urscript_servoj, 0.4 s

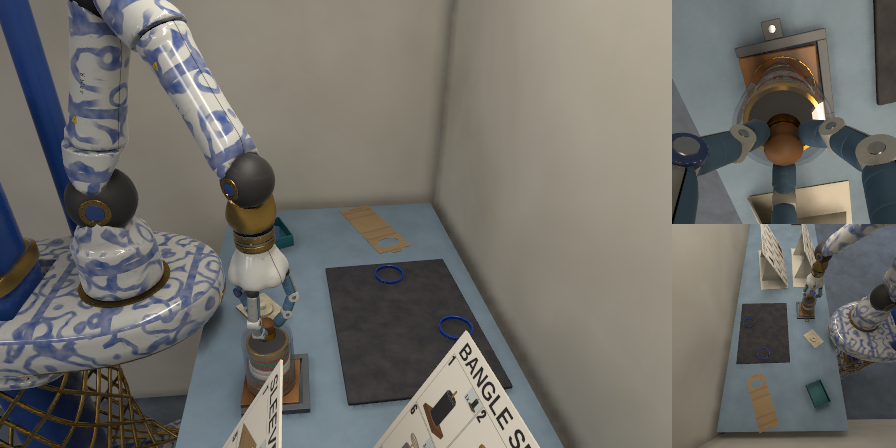R joints -6 10 -38 136 10 36 3, 324 -149 148, 1 -1 -100, 74 -67 1, 25, tips 0 -20 147, 17 10 147, -18 11 147. Torso joints 532. Base. Camera 395 -754 673, 7 86 -50, 100 -9 -2
servoj([-0.1097, 0.1722, -0.6575, 2.3798, 0.1758, 0.6227, 0.0551])
rq_move(210)
set_thumb([0.000, -0.020, 0.147])
set_index([0.017, 0.010, 0.147])
set_middle([-0.018, 0.011, 0.147])
set_torso([0.532])
set_base([0.000, 0.000, 0.0000])

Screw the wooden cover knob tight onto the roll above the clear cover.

servoj([-0.1722, 0.1750, -0.7193, 2.3845, 0.1859, 0.6166, 0.4165])
rq_move(240)
set_thumb([0.000, -0.014, 0.144])
set_index([0.009, 0.005, 0.143])
set_middle([-0.009, 0.005, 0.143])
set_base([0.000, 0.000, -0.0002])
